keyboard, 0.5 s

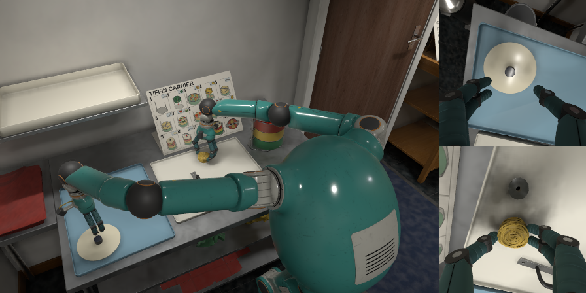R -81 1011 1134, -11 98 -15, 82 0 -57, 46, tips 0 -32 145, 12 31 146, -12 32 147. L -440 932 706, 0 100 1, -65 0 76, 70, tips 0 44 146, 12 -43 147, -12 -43 146. Base. Camera 1844, -1 65 76, 100 1 0

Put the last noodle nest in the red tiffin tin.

R> d40 r43 w7 i1 q8 x15
